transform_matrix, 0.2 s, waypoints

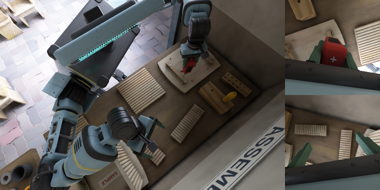R 501 -266 296, 53 3 -85, 2 -100 -3, 110. L 503 161 212, 12 -19 -97, -84 -53 0, 42. Base. Camera 497 -289 880, -20 27 -94, 89 44 -6
right matrix: 0.848 0.016 0.529 0.501 -0.002 -0.999 0.034 -0.266 0.530 -0.030 -0.848 0.296; gripper: 0.110
left matrix: 0.520 -0.845 0.124 0.503 -0.823 -0.535 -0.190 0.161 0.227 -0.003 -0.974 0.212; gripper: 0.042
base: 0.000 0.000 0.000

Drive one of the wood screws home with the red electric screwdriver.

right matrix: 0.849 0.016 0.528 0.503 -0.001 -0.999 0.033 -0.265 0.528 -0.029 -0.848 0.295
left matrix: 0.511 -0.852 0.113 0.503 -0.830 -0.524 -0.191 0.161 0.222 0.004 -0.975 0.201; gripper: 0.032
